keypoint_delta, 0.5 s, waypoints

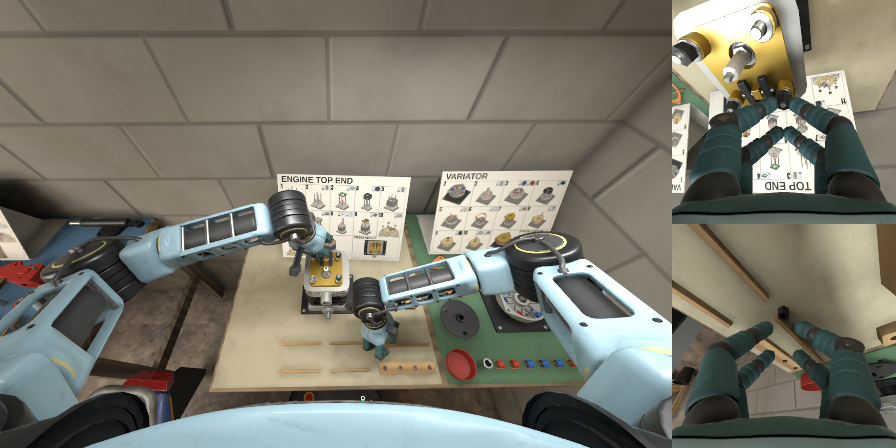R 129 678 127, 28 94 -20, 58 0 82, 21, tips 18 -19 131, 19 19 131, -19 18 131, -19 -19 131. L -54 498 318, 11 94 32, -97 3 25, 9, tips 19 12 131, 19 -13 131, -19 -7 130, -19 7 130. Base. Head 0 52. Camera 1526, 0 79 62, 100 0 0

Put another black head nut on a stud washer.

R500500500503500503498500496i500500500m500500500r500501500 L490501507548500485521500471t500485493i500518492m500514493r500485492 B500500500
